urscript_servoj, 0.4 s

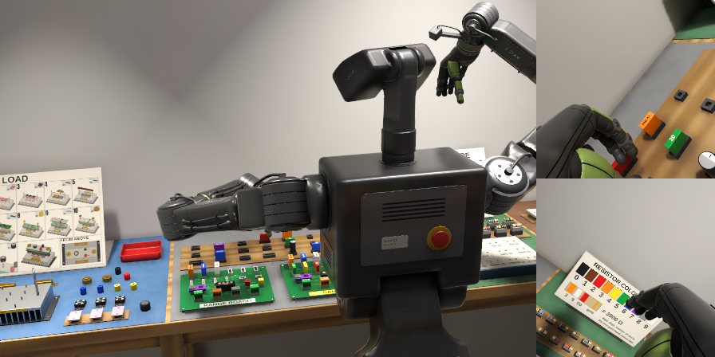R joints 132 58 -81 100 -85 102 -138, 424 -284 469, 0 0 -100, 100 0 0, 96, tips 15 -12 123, 21 106 124, 4 106 125, -13 107 122, -28 104 102. L joints 65 47 -74 92 52 -47 30, 594 187 64, 12 -5 -99, -92 37 -13, 18, tips 15 -30 125, 23 -63 125, 6 -63 126, -10 -40 65, -22 -39 59. Torso joints 449. Base. Camera -997 371 753, 94 -11 -31, -13 -99 -5
servoj([2.2984, 1.0101, -1.4139, 1.7380, -1.4864, 1.7839, -2.4007]) # right
rq_move(0) # right
set_thumb([0.015, -0.012, 0.123]) # right
set_index([0.021, 0.106, 0.124]) # right
set_middle([0.004, 0.106, 0.125]) # right
set_ring([-0.013, 0.107, 0.122]) # right
set_little([-0.028, 0.104, 0.102]) # right
servoj([1.1323, 0.8122, -1.2893, 1.6102, 0.9100, -0.8271, 0.5210]) # left
rq_move(208) # left
set_thumb([0.015, -0.030, 0.125]) # left
set_index([0.023, -0.063, 0.125]) # left
set_middle([0.006, -0.063, 0.126]) # left
set_ring([-0.010, -0.040, 0.065]) # left
set_little([-0.022, -0.039, 0.059]) # left
set_torso([0.449])
set_base([0.000, 0.000, 0.0000])

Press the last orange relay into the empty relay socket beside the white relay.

servoj([2.2984, 1.0123, -1.4134, 1.7430, -1.4856, 1.7835, -2.3976]) # right
servoj([1.1114, 0.5416, -1.2481, 1.4824, 0.5010, -1.0822, 0.9987]) # left
set_middle([0.005, -0.063, 0.125]) # left
set_ring([-0.010, -0.040, 0.066]) # left
set_little([-0.021, -0.039, 0.059]) # left
set_base([0.000, 0.000, -0.0001])
